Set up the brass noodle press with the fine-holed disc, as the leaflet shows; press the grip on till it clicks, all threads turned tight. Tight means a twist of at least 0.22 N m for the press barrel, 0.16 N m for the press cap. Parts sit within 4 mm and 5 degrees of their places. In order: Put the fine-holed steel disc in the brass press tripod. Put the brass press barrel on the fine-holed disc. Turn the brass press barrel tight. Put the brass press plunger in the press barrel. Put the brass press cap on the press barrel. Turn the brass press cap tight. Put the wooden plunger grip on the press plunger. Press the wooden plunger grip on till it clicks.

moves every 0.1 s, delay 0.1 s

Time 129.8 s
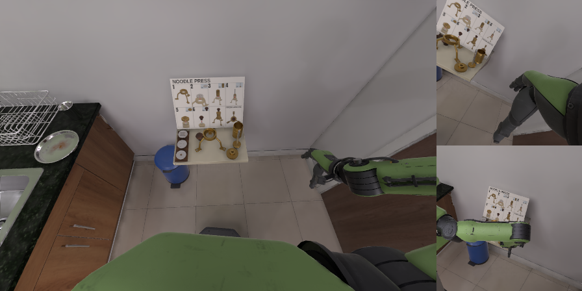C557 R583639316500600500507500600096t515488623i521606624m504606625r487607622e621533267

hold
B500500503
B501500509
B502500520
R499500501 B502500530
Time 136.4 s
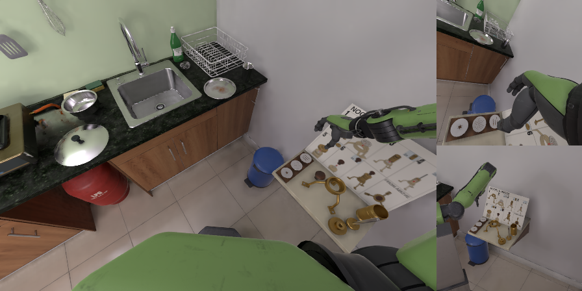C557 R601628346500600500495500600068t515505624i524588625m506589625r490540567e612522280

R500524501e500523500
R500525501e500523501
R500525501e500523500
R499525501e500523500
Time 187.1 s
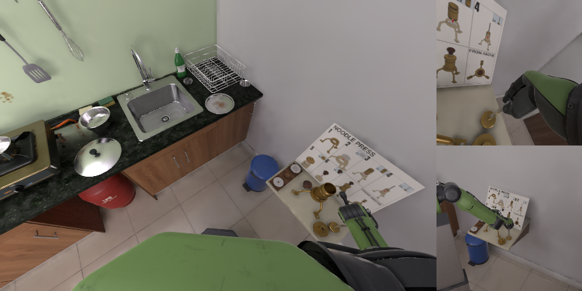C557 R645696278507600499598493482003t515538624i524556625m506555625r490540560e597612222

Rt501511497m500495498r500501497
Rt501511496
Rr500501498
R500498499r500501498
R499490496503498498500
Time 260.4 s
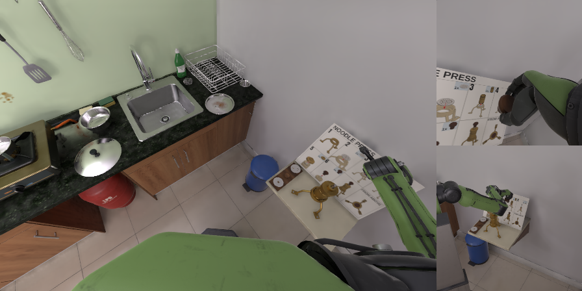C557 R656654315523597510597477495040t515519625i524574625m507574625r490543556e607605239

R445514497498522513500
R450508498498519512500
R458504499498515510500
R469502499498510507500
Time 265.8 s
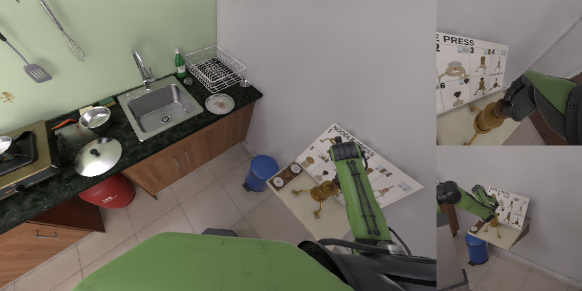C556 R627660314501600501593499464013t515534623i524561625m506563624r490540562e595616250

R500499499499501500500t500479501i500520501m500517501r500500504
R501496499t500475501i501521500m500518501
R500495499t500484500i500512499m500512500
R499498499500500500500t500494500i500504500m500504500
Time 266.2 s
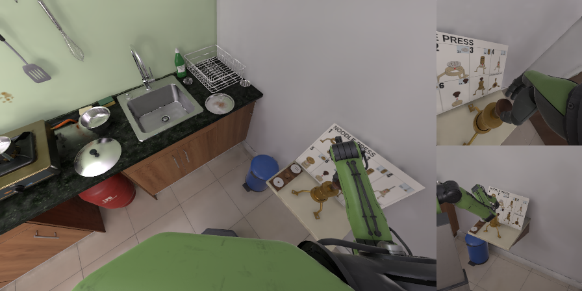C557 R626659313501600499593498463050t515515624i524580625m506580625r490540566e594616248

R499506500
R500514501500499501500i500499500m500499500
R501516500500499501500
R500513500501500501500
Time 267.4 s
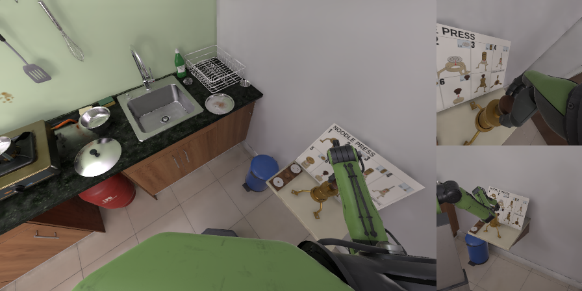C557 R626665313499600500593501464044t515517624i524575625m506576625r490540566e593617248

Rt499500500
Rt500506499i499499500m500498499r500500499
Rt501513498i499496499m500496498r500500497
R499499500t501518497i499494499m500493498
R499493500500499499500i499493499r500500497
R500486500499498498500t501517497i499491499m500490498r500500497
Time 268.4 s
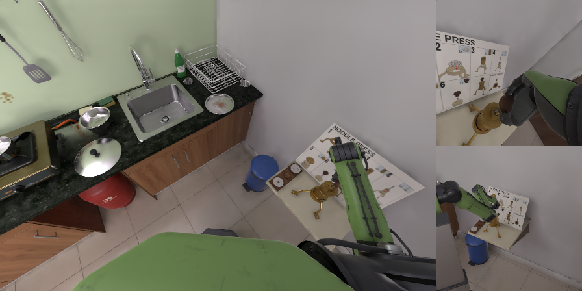C557 R626658313502600499594498466039t515519624i524573625m506574625r490540560e595615248

R499491500r500501497
R500496499
hold
Ri499492499r500501499
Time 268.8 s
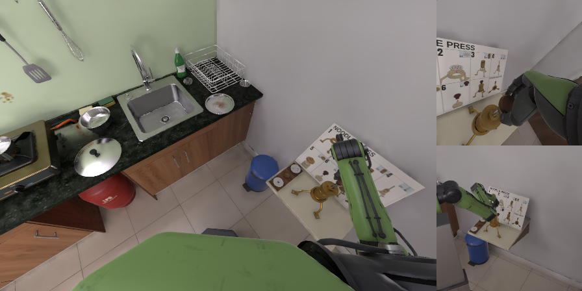C557 R626655313503600499594497467039t515519624i524573625m506574625r490541557e596615248

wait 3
Rt501515497i499493498m500492497r499501500
Rt501514497
Rm500493498
Rt501516497m499492498
Rt501517497i499492499
R500503499t501518497m500491498
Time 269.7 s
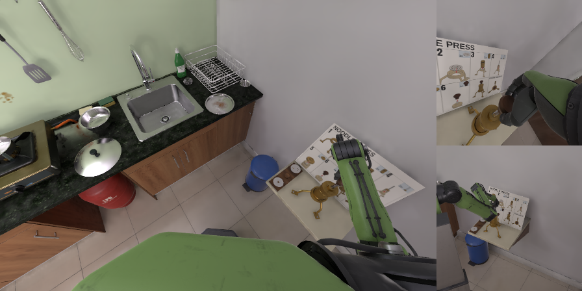C557 R626656313503600499594497467039t515519624i524573625m506574625r489543556e596615248

R500511499500499501500m500491497
R500518499
R500518499501499501500t501516497m500491497
R500515500501499501500t501515497i499492498m500492497
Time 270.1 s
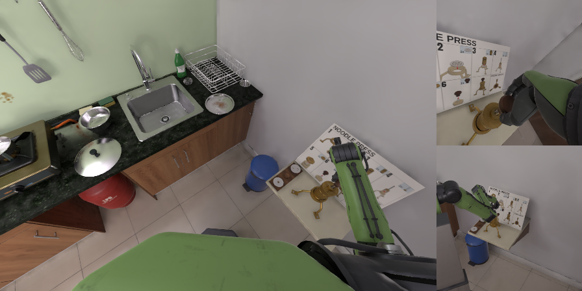C557 R626662313501600500595499468039t515519624i524573626m506574625r489543556e594616246

R500510500t501514497i499493498m500493498
R499506500
R499502500t501516497m500492498
Rt501517497i499492499
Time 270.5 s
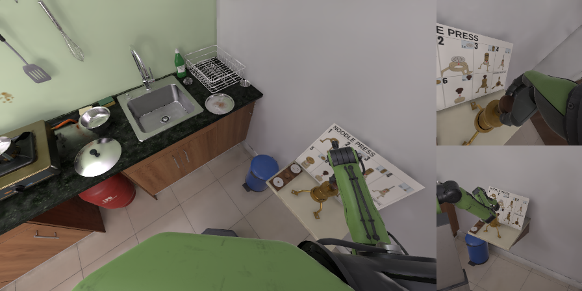C557 R627665313500600501595500469039t515519624i524573625m506574625r489543556e593617246

R499499500500500500500
hold
Rm500491497
hold
hold
R499500501
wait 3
R499500500t500508499i500496499m500496499
Rt500499500i500499500m500499500
Rt500499500i500502500m500501500
Rt500498500i500503500m500503500
Rt500497500i500504500m500504500
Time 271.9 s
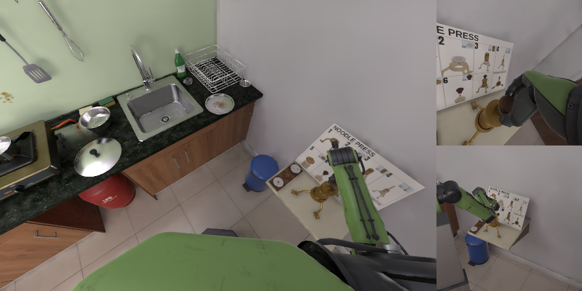C557 R626665313500600501595500469043t515517625i524575626m506575625r489543556e593617246

Rt500494500i500507500m500507500r500499502
Rt500496500m500505500r501498506
Rr501497507
Ri500501500r501498506
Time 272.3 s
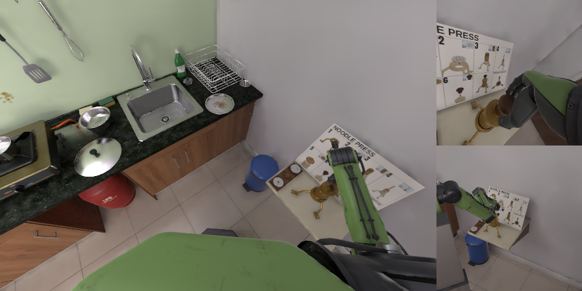C557 R626665313500600501595500469054t515512625i524581626m506581625r490541561e593617246

Rr500499504
R500494500500500499500t500492500i500508500m500508500r500500503
R499484500500498498500t500484500i500516500m500516500
R498471498501496496500t500477499i500522499m500523500
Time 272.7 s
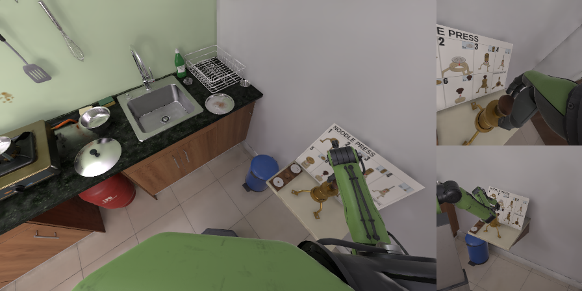C557 R626663313501600501595499470069t515505625i524589626m506589626r490540566e594616246

R495460494501494493500i500516498
R490461484502493492500
R482472471503492492500
R478483464502493493500i500503499m500501500
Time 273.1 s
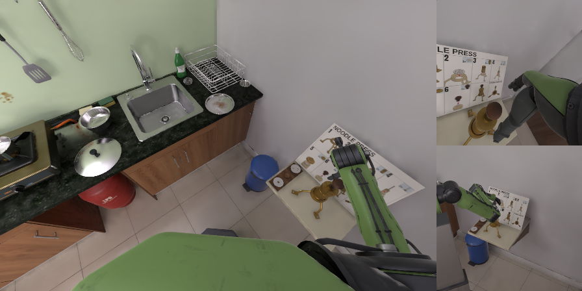C557 R623648307512599505597489479096t515488623i524602626m506606625r490540566e600611236

R480489467502494495500
R485492475501495497500
R489495483500497498500
R493498491
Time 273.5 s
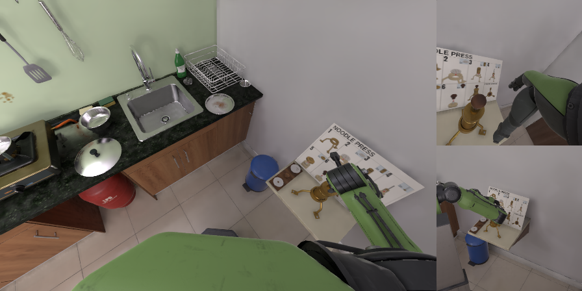C557 R616644296517598508598484486096t515488623i524604625m506606625r490540566e605605225

R496500496499499500500
hold
R499500500500500500500
hold
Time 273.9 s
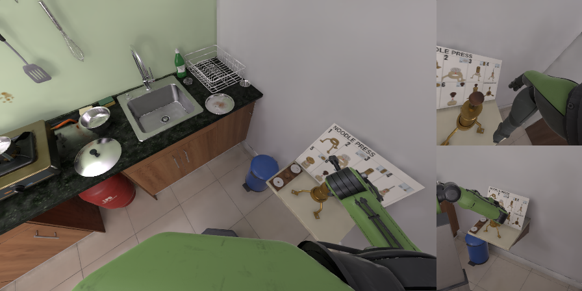C557 R615644294517598508598484487096t515488623i524605625m506606625r490540566e605604223

hold
hold
hold
hold
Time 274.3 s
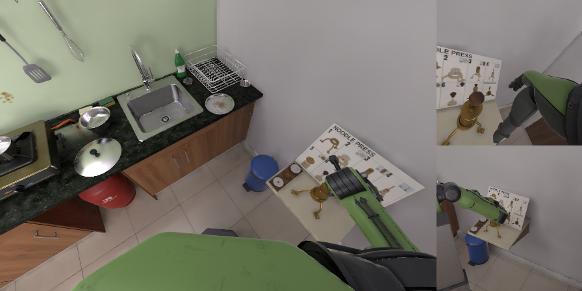C557 R615644294517598508598484486096t515488623i524605625m506606625r490540566e605604223

hold
hold
hold
hold
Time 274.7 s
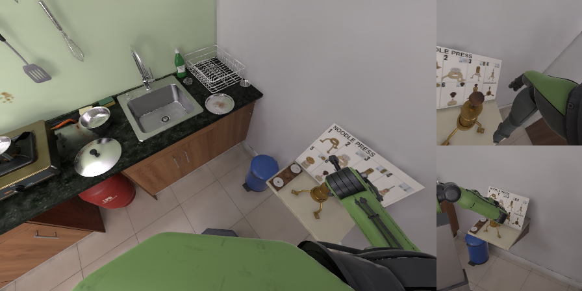C557 R615644294517598508598484486096t515488623i524605625m506606625r490540566e605604224

done
